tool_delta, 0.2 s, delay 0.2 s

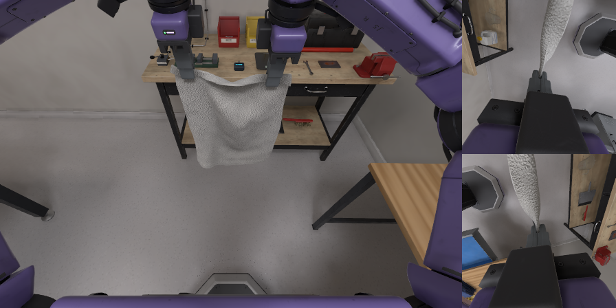R 91 221 382, 0 98 21, 0 -21 98, 5. L -92 204 383, 0 98 20, 1 20 -98, 4. Base. Head 0 52. Camera 1487, 0 79 61, 100 0 0

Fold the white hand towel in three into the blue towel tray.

R500496497499500500495 L501504498501500500496 B513500467
